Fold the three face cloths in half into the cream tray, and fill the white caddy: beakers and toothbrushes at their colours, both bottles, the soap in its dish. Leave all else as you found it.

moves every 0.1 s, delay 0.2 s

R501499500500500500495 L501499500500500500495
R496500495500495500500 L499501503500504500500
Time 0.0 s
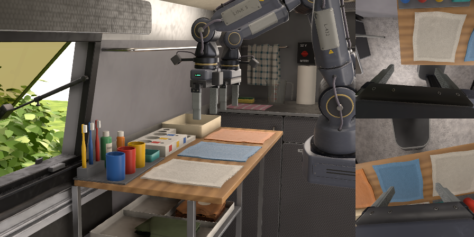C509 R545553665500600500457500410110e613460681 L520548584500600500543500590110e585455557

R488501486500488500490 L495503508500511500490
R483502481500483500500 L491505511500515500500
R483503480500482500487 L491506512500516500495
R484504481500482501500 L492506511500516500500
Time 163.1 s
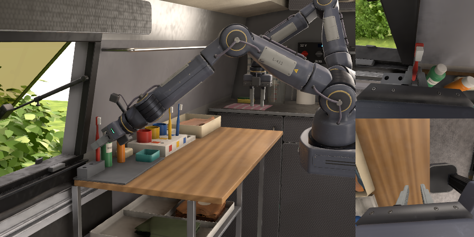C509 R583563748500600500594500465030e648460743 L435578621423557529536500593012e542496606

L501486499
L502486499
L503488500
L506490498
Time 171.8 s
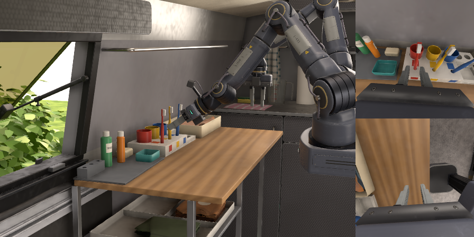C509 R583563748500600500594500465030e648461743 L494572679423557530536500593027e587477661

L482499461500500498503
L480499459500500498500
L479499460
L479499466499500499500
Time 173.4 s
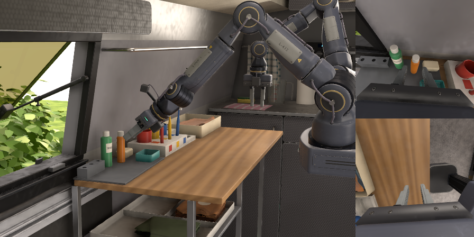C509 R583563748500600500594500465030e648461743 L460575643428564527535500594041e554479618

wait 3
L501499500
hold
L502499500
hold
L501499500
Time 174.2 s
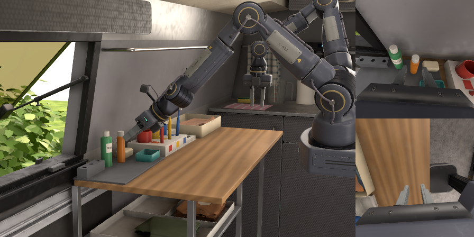C509 R583563748500600500594500465030e648461743 L460575643428564527535500594041e554479619

hold
L498501501
L495504502
L492507502499500500500
L490508503
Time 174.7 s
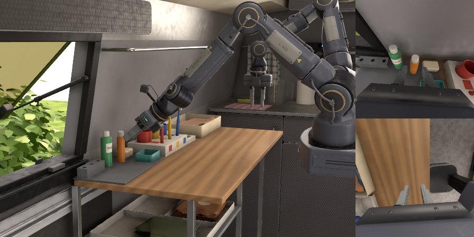C509 R583563748500600500594500465030e648461743 L459575644428564528535500594041e554480619

L491508504
L492507503
L492507502
L493506502
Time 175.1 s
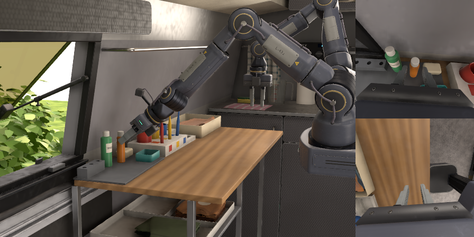C509 R583563748500600500594500465030e648461743 L455578645428564527535500594041e550484619

L494506502
L495504502
L497503502
hold
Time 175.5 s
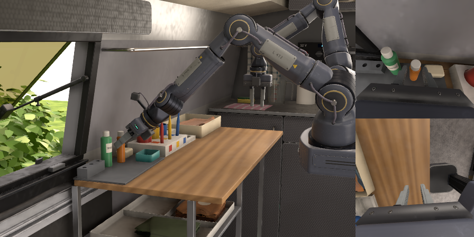C509 R583563748500600500594500465030e648460743 L451582646428564527535500594041e548488619

L501499499
hold
hold
L501499499500500500496
hold
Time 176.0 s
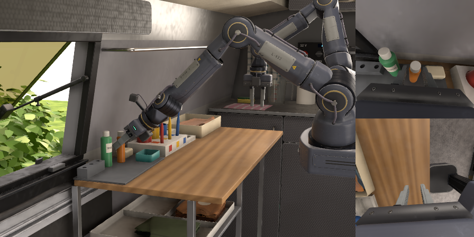C509 R583563748500600500594500465030e648460743 L451583647428564527535500594041e547490619

hold
hold
L501499500500500500496
hold
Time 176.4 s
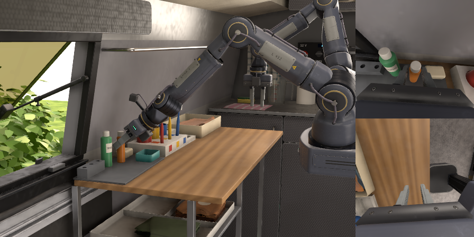C509 R583563748500600500594500465030e648460743 L451583647428564527535500594037e547489619

L501499499500500500496
hold
L501500500500500500496
hold
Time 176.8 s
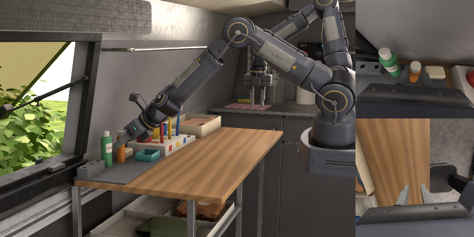C509 R583563748500600500594500465030e648461743 L450583647428564527535500594028e547489618

L501500500500500500496
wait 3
L502495500
L502490499
L503485499501500500500
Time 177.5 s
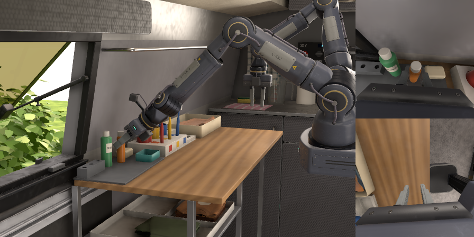C509 R583563748500600500594500465030e648461743 L451583647428564527535501594026e547489618

L504485498
L508486498
L513488497
L519488497
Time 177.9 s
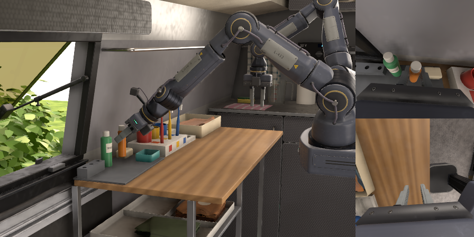C509 R583563748500600500594500465030e648460743 L452577646428564527535500594026e548486615

L524489496
L526491495
L527494496
L528495499
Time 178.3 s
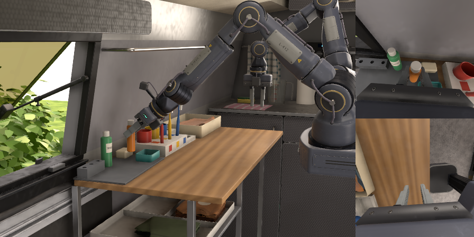C509 R583563748500600500594500465030e648461743 L461573645428564527536500593026e554479617

L529497503e518488522
L532498507
L534498509
L534498510
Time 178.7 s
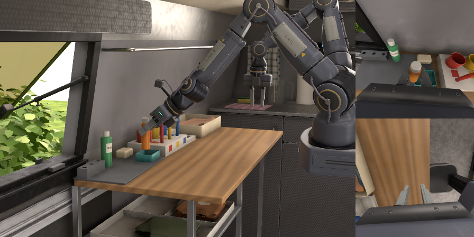C509 R583563748500600500594500465030e648460743 L473571645428564527536500593026e562472624

L531498511
L526499510
L521499508
L512499504
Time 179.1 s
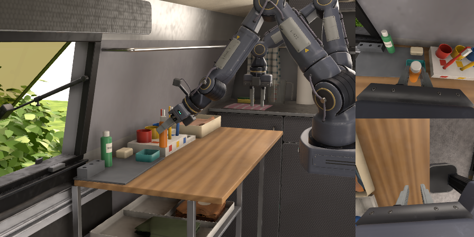C509 R583563748500600500594500465030e648460743 L487570650428564527535500594026e572468634

hold
L501500499
hold
hold
hold
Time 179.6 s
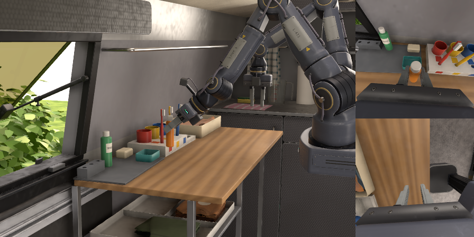C509 R583563748500600500594500465030e648460743 L491570652428564527535500594026e576467637

B500496500
B500485500
B501470501
B501457501
B501448500
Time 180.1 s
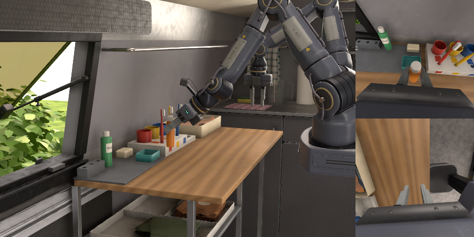C509 R583563750500600500594500465030e648460745 L492571653429564528535499593026e577467640

B501444500
B501446501
B501454501
B501465500
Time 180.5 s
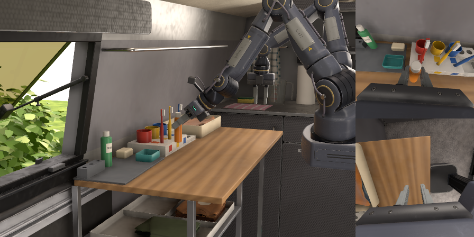C509 R591563771500600500594500465030e655460766 L499570674428564527535500594026e584467660

B500478500
hold
hold
hold
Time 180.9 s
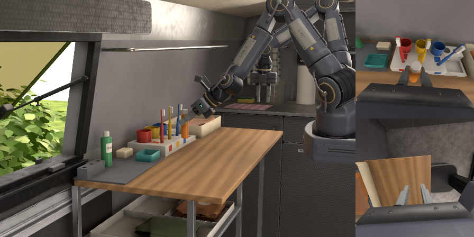C509 R596563787500600500594500465030e660460781 L505570690428564527535500594026e589467675

hold
hold
hold
hold
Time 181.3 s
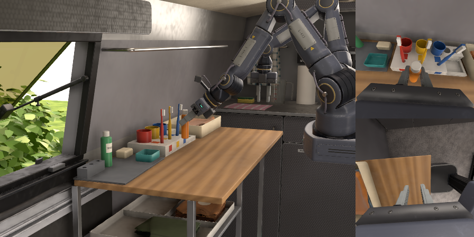C509 R596563786500600500594500466030e661460781 L505571689428564527535499594026e589467675

hold
L504499509
L508499520
L510499527
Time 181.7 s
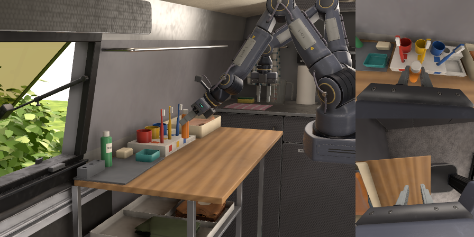C509 R596563786500600500594500465030e661460781 L505570690428564527535500594026e589467675

L511499530
L513499534
L514499536
L514499537
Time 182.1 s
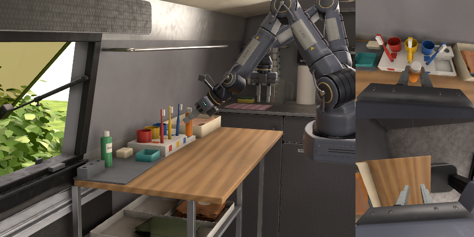C509 R596563786500600500594500465030e661460781 L509570702428564527535500594026e595468683

L512499536
L510499532
L509499530
L503499530
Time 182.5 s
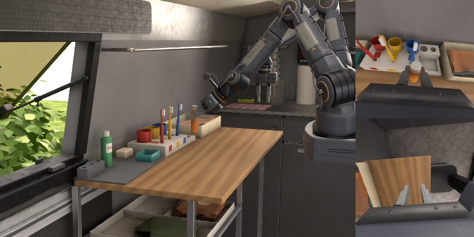C509 R596563786500600500594500465030e661460781 L514570719428564527535500594026e605471695

L495500530
L486500533
L480500533
L476500529
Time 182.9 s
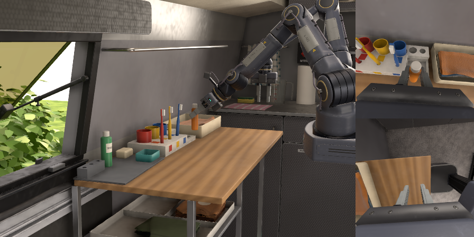C509 R596563786500600500594500465030e661460781 L514571732428564527535500594026e610476702

L475500522
L476500515
L477500510
L477501508
